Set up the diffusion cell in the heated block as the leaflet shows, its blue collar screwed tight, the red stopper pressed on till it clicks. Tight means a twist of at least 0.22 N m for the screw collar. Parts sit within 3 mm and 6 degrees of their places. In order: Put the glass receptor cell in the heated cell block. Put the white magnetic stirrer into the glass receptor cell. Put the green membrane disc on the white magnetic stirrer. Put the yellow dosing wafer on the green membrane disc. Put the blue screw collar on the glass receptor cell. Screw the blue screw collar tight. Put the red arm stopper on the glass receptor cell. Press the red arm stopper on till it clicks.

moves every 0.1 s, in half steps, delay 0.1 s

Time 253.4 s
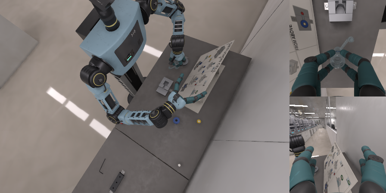C569 R527654312573507568568501427112t519434631i519566631m481566631r481434631e421687287 L515712377501600500414501552010t519513630i519487630m481486630r481513630e518675451

L420504402499432502500e516524378
L432510414499440502500e513512394
L444512431499452502500e509502415
L459512453497464501500e505498444
L472512470497476501500e501498465
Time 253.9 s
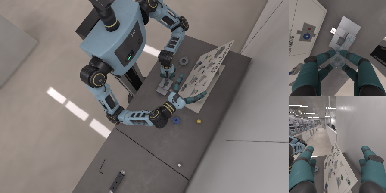C569 R527654311573507568568501427112t519434631i519566631m481566631r481434631e421687287 L499713356501600501400501505010t519513630i519487630m481486630r481513630e522680424

L484508485497486501500e501500484
hold
L497500501499498502500
hold
hold
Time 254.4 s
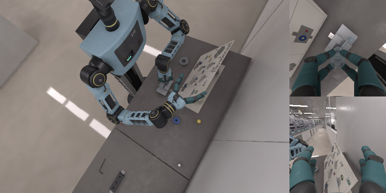C569 R527654312573507568568501427112t519434631i519566631m481566631r481434631e421687287 L495715351501600500400501494010t519513630i519487630m481486630r481513630e522680420

L499498502
hold
hold
L501498503
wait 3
L500506500500504500500
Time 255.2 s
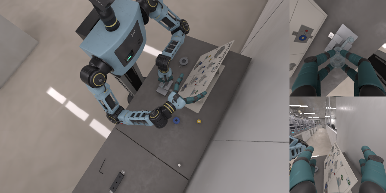C569 R527654312573507568568501427112t519434631i519566631m481566631r481434631e421687287 L495714352500600500400500494010t519513630i519487630m481486630r481513630e522680420

L500514500500506500500e509490501
L500520500500506500500e513488501
L497522501500504500500e515486502
L499524502e512490503
L499526502e511490505
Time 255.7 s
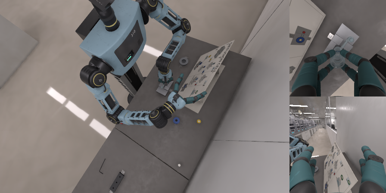C569 R527654312573507568568501427112t519434631i519566631m481566631r481434631e421687288 L495718351500600500400500497010t519513630i519487630m481486630r481513630e524679420

L499530502e510492504
L499530502e508492503
L499526502
L499524502
L499518502
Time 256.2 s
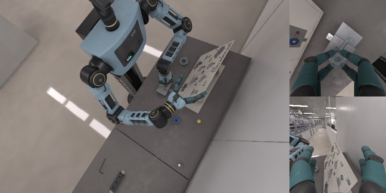C569 R527654312573507568568501427112t519434631i519566631m481566631r481434631e421687288 L495725351500600500400500497010t519513630i519487630m481486630r481513630e526677421

L499514502
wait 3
Lt500497499i501505498m501506498r501494498
Lt500499500i500501500m500500499r500500499
Lt500502500i500498500m500498500r500502500
Lt500504500i500496500m500496500r500504500
Lt500510500i500490500m500490500r500510500
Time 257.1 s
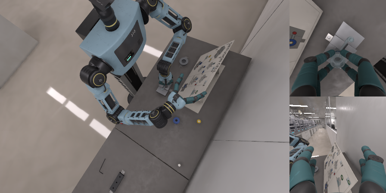C569 R527654312573507568568501427112t519434631i519566631m481566631r481434631e421687288 L495727351500600500400500497012t519514630i519485630m481484630r481515630e526677421

Lt500512500i500488500m500489500r500512500
Lt500508501i500492501m500494501r500508501
hold
R500502496499502502500t500512500i500488500m500488500r500512500 L497494501
R508510484496508502500 L497484501
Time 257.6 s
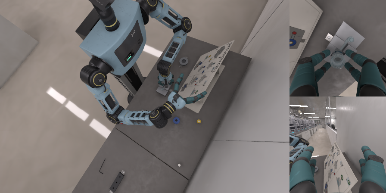C569 R527654312573507568568501427112t519434631i519566631m481566631r481434631e421687288 L495727351500600500400500497035t519526631i519474631m481474631r481526631e525677421

R519520462493518507500t500511500i500489500m500489500r500511500 L506468506497496501500
R529532440490528512500t500510499i500490499m500490499r500510499 L520452517496486500500
R532536423488534516500t500511500i500490500m500490500r500510500 L542450534494474498500
R529534417489538517500t500511500i500489500m500489500r500511500 L565458551489460498500
R524528414488538519500t500512500i500489500m500489500r500511500 L581470563488452497500
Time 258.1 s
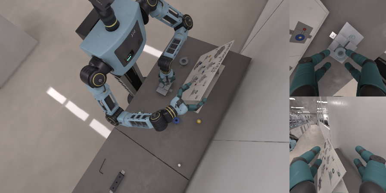C569 R532660301581516557557501418080t519453631i519549631m481549631r481451631e420685285 L499720354500600498401500490036t519526631i519474631m481475631r481526631e528675425

R519524415490540520500t500511500i500489500m500489500r500511500e500488481 L588480570486448496500
R513522413490540520500t500512500i500489500m500489500r500511500 L589486573487446494500
R507520412492540521500t500512500i500489500m500489500r500511500 L590490571488446492500
R500518410493540522500t500507500i500488500m500488500r500512500 L590492571488446492500
R494518409493540522500t500506500i500493500m500493500r500507500 L591494570489448491500
